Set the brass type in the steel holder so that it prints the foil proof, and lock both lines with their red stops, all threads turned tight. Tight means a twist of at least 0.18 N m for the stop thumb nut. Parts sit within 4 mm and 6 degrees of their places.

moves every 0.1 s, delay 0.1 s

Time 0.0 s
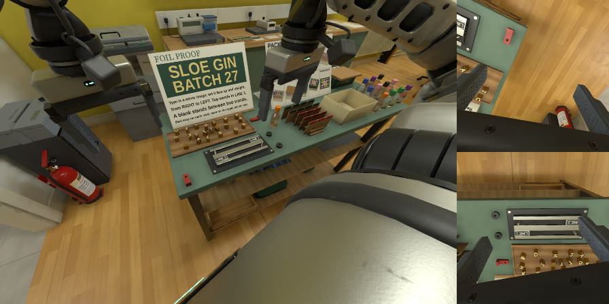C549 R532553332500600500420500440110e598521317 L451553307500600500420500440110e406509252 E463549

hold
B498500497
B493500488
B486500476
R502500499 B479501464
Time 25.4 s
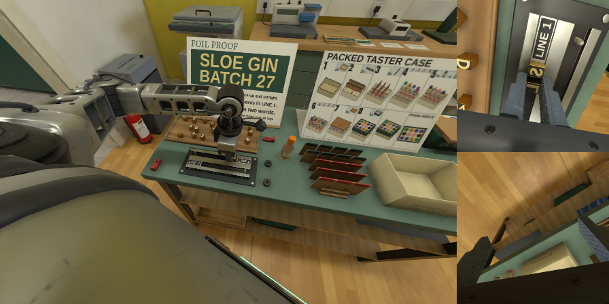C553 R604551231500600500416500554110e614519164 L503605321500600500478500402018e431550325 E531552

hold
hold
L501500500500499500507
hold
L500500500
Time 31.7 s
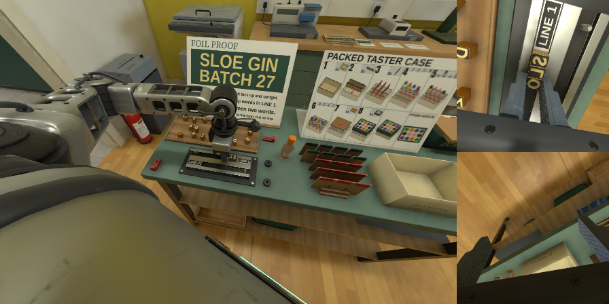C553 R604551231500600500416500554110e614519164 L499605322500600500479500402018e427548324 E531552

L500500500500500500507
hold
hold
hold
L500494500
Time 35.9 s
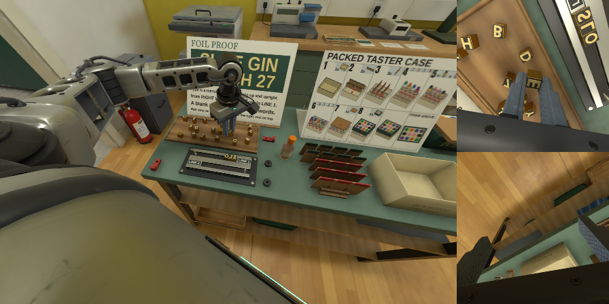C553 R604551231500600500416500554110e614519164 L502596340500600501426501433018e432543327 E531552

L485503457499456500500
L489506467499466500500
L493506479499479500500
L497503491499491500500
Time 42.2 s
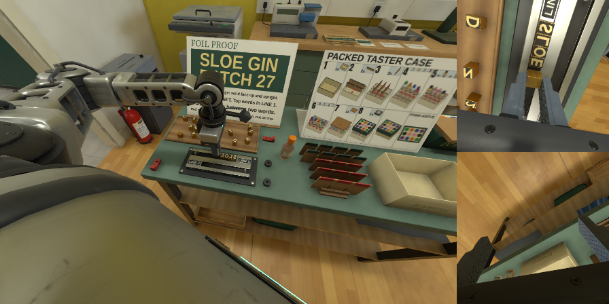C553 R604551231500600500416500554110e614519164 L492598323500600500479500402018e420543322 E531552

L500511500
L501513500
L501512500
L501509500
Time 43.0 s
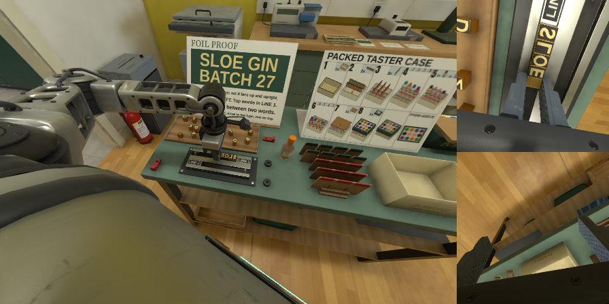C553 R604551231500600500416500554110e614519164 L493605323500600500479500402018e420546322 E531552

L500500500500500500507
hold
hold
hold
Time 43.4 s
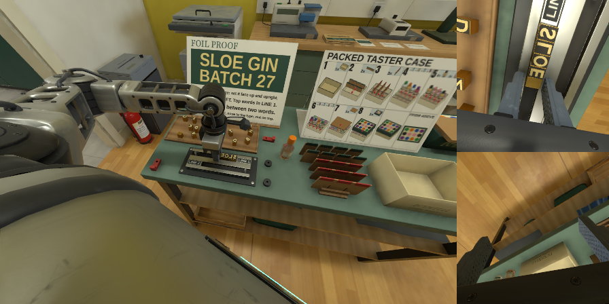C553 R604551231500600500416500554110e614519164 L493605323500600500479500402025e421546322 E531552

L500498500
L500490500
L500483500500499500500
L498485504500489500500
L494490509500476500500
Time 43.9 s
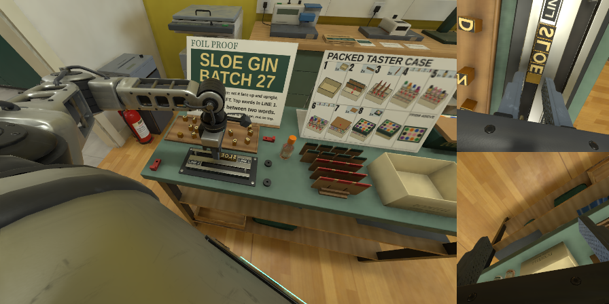C553 R604551231500600500416500554110e614519164 L493601323500600500480500402025e420544322 E531552

L490493515500462500500
L489495519500452500500
L488497520500448500500
L487499521500447500500
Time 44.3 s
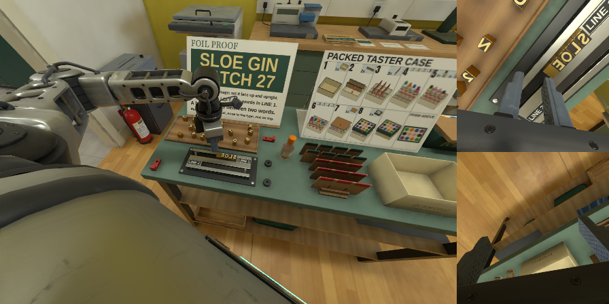C553 R604551231500600500416500554110e614519164 L489598329501600500532500405025e417543321 E531552

L487500521500446500500
L488501520500446500500e496495498
L488500520500447500500
L488499521500447500500
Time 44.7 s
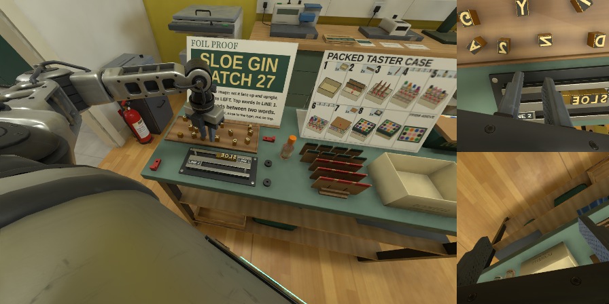C553 R604551231500600500416500554110e614519164 L484598338500600500591500459025e414541319 E531552

L487500521500446500500
L487500520500446500500
L488501520500447500500
L488501520500447500500
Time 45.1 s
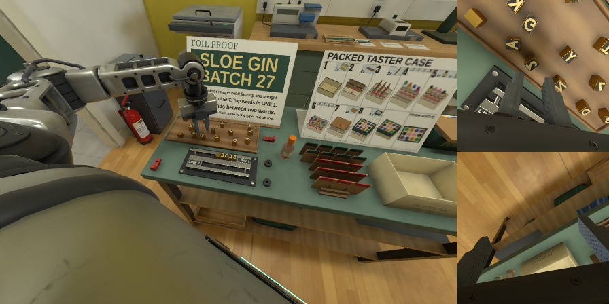C553 R604551231500600500416500554110e614519164 L478597348500600500592500539025e412541318 E531552

L488503520500447500500
L488506520500448500500
L490509516500458500500
L493509512500470500500
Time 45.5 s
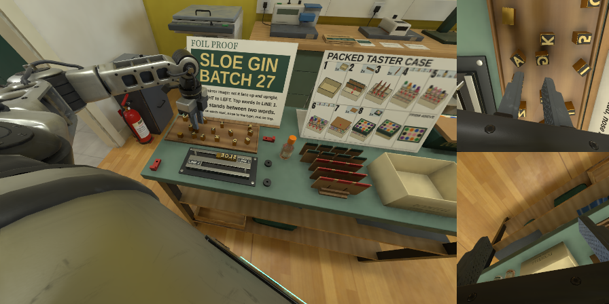C553 R604551231500600500416500554110e614519164 L473599357501600500536500593025e412542318 E531552

L497506506500484500500
hold
L500500500
hold
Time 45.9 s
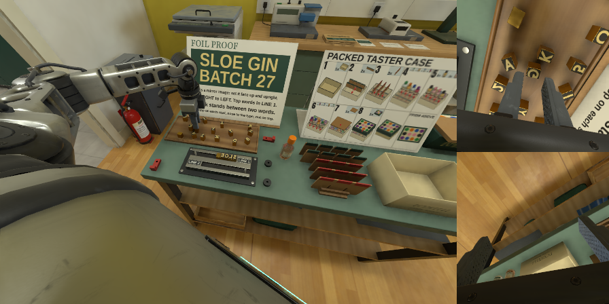C553 R604551231500600500416500554110e614519164 L472602360501600500508500600025e413543318 E531552

L500500500
L500504500500501500500
L500509500500502500500
L500515500
L500516500
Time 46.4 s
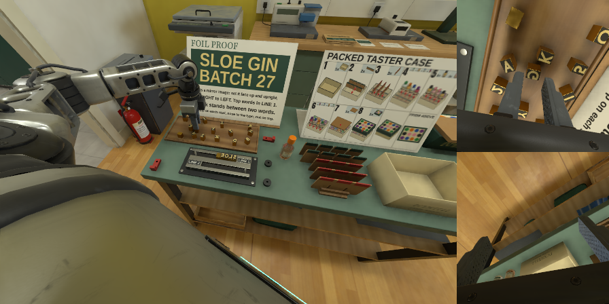C553 R604551231500600500416500554110e614519164 L471604360501600500510500600025e413543318 E531552

L500510500
hold
hold
L500500500
L500500500500501500490
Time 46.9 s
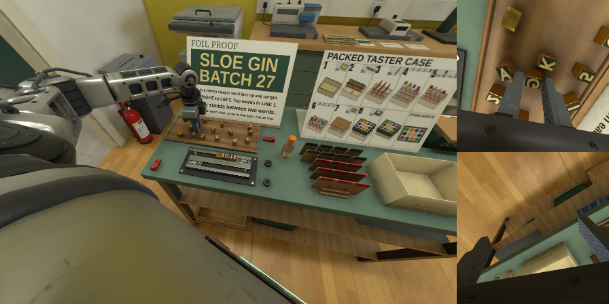C553 R604551231500600500416500554110e614519164 L471608360501600500510500599025e413544318 E531552

hold
hold
hold
L500498500
L500485500e498491501
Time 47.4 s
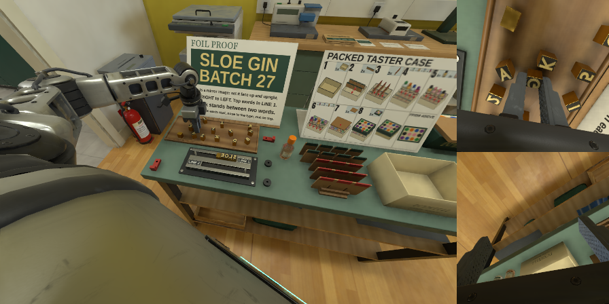C553 R604551231500600500416500554110e614519164 L471608360501600500511500599018e413544317 E531552

L500473500500501500500
L502475496500511500500
L505485491500523500500
L507490486500537500500
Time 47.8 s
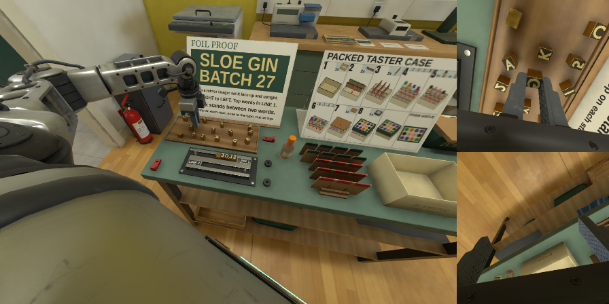C553 R604551231500600500416500554110e614519164 L472600359501600500518500598018e412541318 E531552

L509492482500548500500
L510496480500552500500
L510499480500553500500
L510500480500553500500
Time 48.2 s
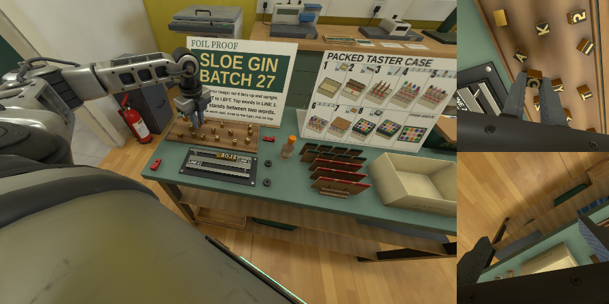C553 R604551231500600500416500554110e614519164 L475596352501600500575500566018e412540317 E531552

L510500479500553500500
L510500479500553500500
L510500480500553500500
L510500480500553500500
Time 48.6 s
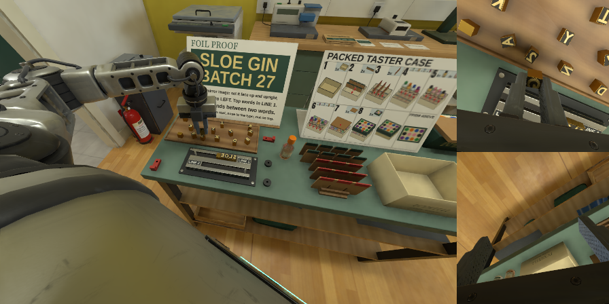C553 R604551231500600500416500554110e614519164 L480596343500600500600500491018e412540317 E531552

L510500480500553500500e503497503
L511500480500553500500e505498504
L511500480500553500500
L510502480500553500500
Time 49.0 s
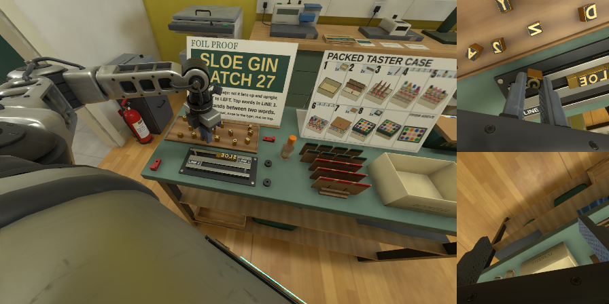C553 R604551231500600500416500554110e614519164 L484596334500600500562500422018e413540319 E531552

L509503481500551500500
L508504484499542500500
L506504489499530500500
L503502495500516499500
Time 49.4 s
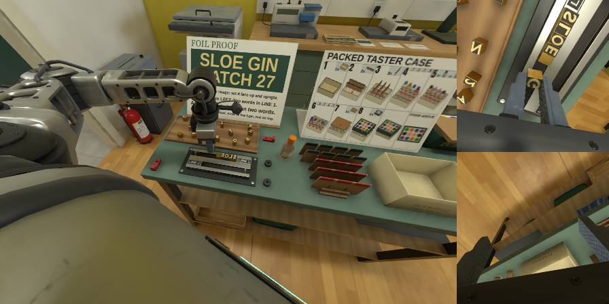C553 R604551231500600500416500554110e614519164 L488597325500600500493500400018e416542320 E531552

hold
L500500500500500500500
hold
L500501500
L500506500500500500500
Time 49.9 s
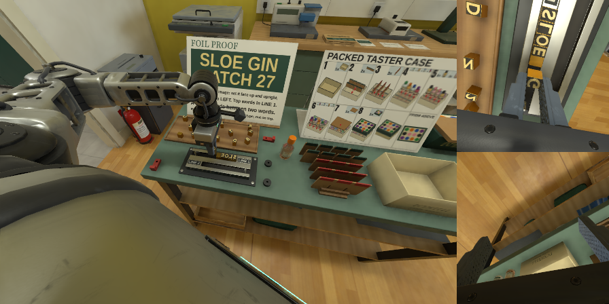C553 R604551231500600500416500554110e614519164 L489598324500600500479500402018e416542320 E531552

L500512500
L500513500
L501511500
L501509499
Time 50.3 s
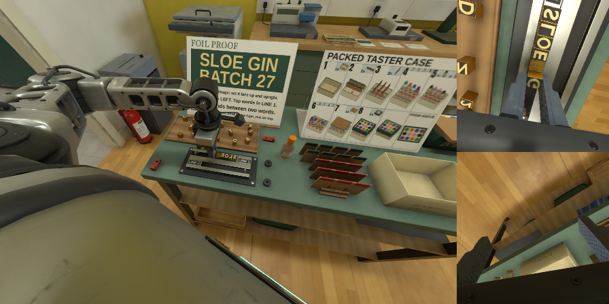C553 R604551231500600500416500554110e614519164 L489603324500600500479500402018e417544320 E531552

L502507500
hold
hold
hold
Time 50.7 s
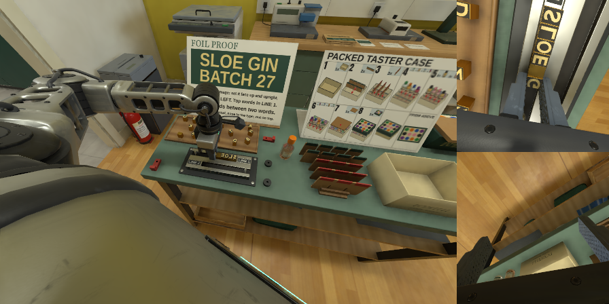C553 R604551231500600500416500554110e614519164 L489605324500600500479500402018e417545320 E531552

L501500500500500500507
hold
hold
hold
L499495500
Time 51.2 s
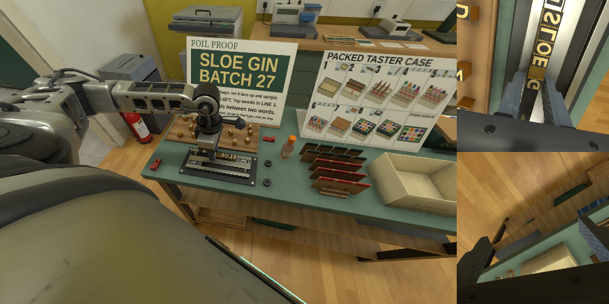C553 R604551231500600500416500554110e614519164 L489605324500600500479500402025e417545320 E531552

L499486500
L498482506500497500500
L495484517500491500500
L491490532500484500500
